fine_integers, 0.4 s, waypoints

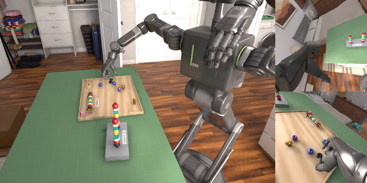R 261 -555 35, 0 31 -95, 100 2 0, 22, tips 17 21 106, 17 73 108, 6 43 74, -10 40 66, -22 39 60. L 361 217 439, 0 0 -100, -100 0 0, 96, tips 15 12 123, 21 -106 124, 4 -106 125, -13 -107 122, -28 -104 102. Base. Camera 887 484 643, -55 -66 -51, -77 64 0
26142,-55510,3537,-20340,-20733,-3205,2204,1652,2104,10626,1660,7295,10791,633,4321,7382,-993,4014,6619,-2152,3888,5966,36090,21651,43947,22223,-22204,-53,9600,1506,1200,12308,2108,-10565,12424,399,-10619,12530,-1253,-10689,12154,-2812,-10437,10222,0,0,0

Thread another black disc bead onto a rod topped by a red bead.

26298,-55415,730,-20337,-20738,-3203,2240,1647,2113,10619,1657,7300,10786,634,4322,7393,-997,4016,6617,-2105,3918,5900,36093,21643,43949,22218,-22198,-52,9600,1506,1200,12308,2108,-10565,12424,399,-10619,12530,-1253,-10689,12154,-2812,-10437,10222,0,0,4
